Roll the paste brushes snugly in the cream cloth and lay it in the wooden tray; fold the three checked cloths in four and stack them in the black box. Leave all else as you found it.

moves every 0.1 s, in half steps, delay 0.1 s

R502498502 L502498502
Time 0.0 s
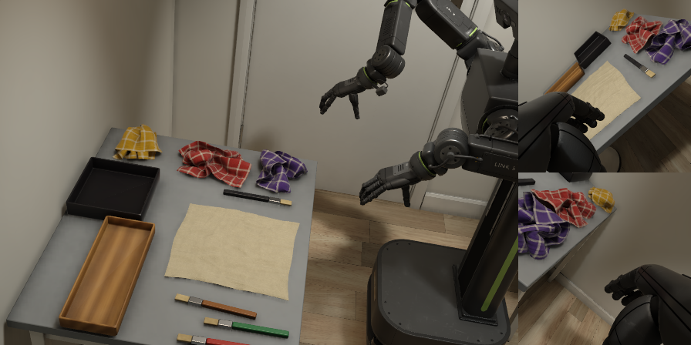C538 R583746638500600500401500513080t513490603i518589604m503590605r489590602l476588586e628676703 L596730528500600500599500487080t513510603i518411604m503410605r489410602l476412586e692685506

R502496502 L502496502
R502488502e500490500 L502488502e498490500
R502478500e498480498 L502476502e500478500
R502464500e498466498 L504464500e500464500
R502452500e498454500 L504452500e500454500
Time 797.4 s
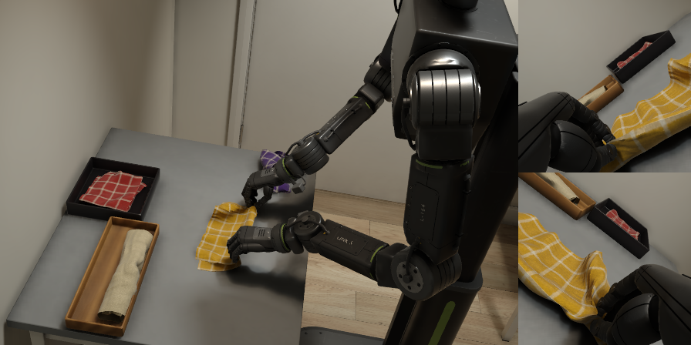C538 R525766555490599493402492518000t514536602i518547605m503548604r489544602l477545592e601695604 L517764512467593515593534488000t514460602i517450605m504453604r490457602l477455592e596700449

R471450507498496496500 L475454506498502482500
R467446507 L473452505498502480500
R465446509498496496500 L469450505498500480500
R465446507e466486523 L469452505498500480500
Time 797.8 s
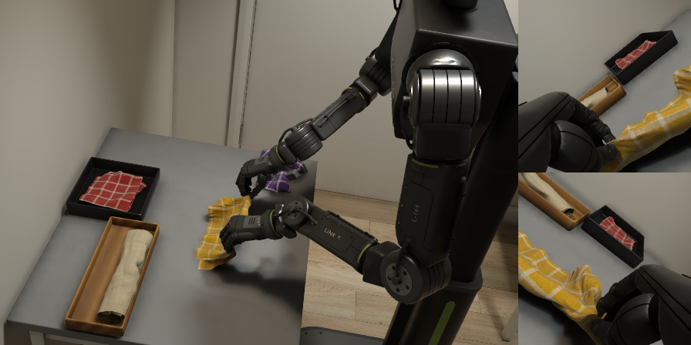C538 R522759556492599492402494516000t514536602i518547605m503548604r489544602l477545592e598694607 L514758513476596514596526487000t514460602i517450605m504453604r490457602l477455592e591700446

R465448509500496496500 L469452505498500482500
R465448509500498496500 L469452505498502484500
R465448509500498496500 L469452507498502484500
R465448511498498496500 L469450507498502484500
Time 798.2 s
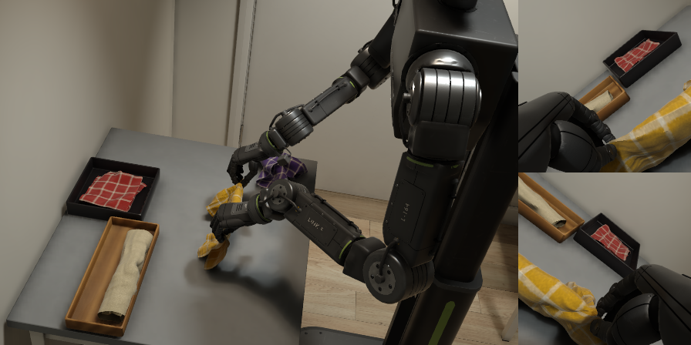C538 R515750557495600492401496515000t514536602i518547605m503548604r489544602l477545592e593691611 L508750514487598512598515487000t514460602i517450605m504453604r490457602l477455592e583699445

R465448511498498496500 L467450509498500484500
R463448512 L467450511498500484500
R463448512500498496500 L465450513498500484500
R462452514500498496500 L465452511497500486500
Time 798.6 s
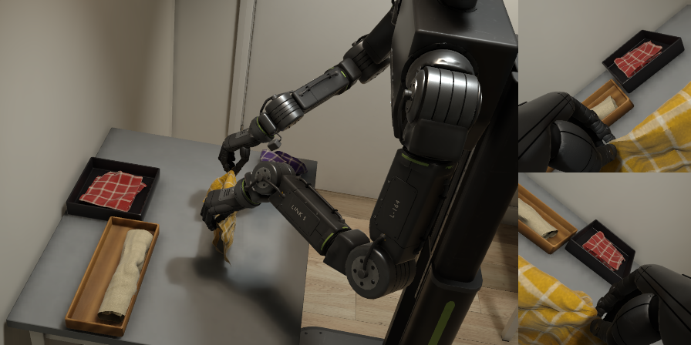C538 R509742559497600491401498514000t514536602i518547605m503548604r489544602l477545592e588689613 L503742515496599511599506487000t514460602i517450605m504453604r490457602l477455592e576699446

R473464509 L473464507499500490500
hold
L496490502
hold
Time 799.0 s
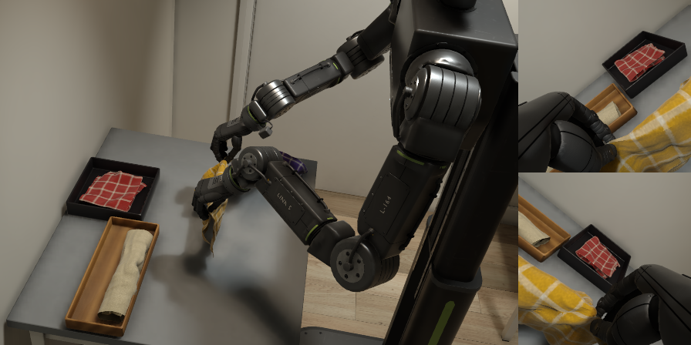C538 R505737561499600492401500513000t514536602i518547605m503548604r489544602l477545592e584687614 L499737516501599510599500487000t514460602i517450605m504453604r490457602l477455592e569699449

hold
hold
hold
hold
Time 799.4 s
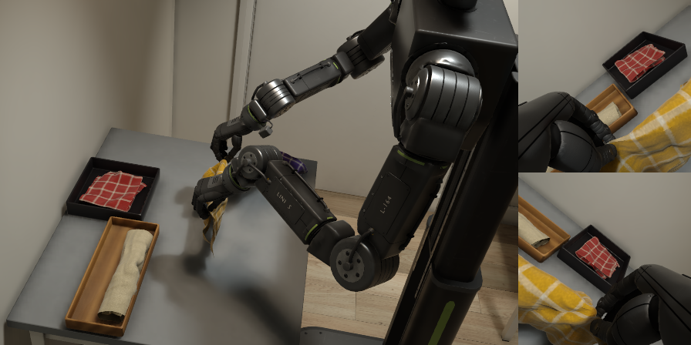C538 R505737561499600492401500513000t514536602i518547605m503548604r489544602l477545592e583687614 L499737516502599510599500487000t514460602i517450605m504453604r490457602l477455592e569699449

hold
L502500498
R502500502 L502500496
hold
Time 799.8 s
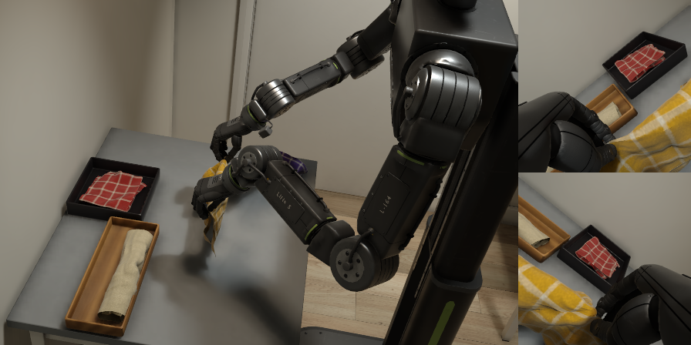C538 R505737561499600491401500513000t514536602i518547605m503548604r489544602l477545592e583687614 L499737516502599510599500487000t514460602i517450605m504453604r490457602l477455592e569699449

R502500504 L500500496
L501500494
R502498504
hold
